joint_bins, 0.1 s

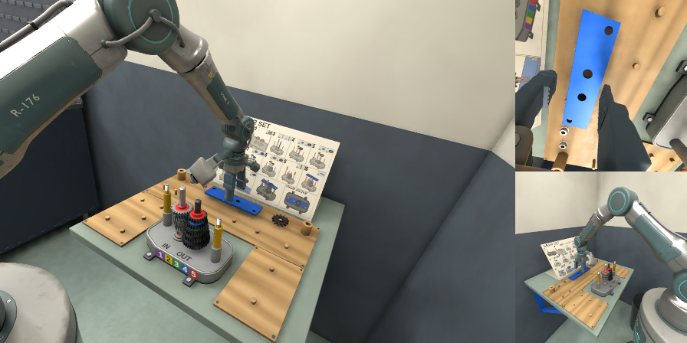R joints 30 45 88 0 47 -98, 571 -308 47, 0 -1 -100, -93 37 0, 68. Torso joints 198. Base. Camera -104 -390 503, 89 0 -45, 8 -98 16

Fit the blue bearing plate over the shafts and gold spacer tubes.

128 131 128 128 125 128 192 128 128 128 128
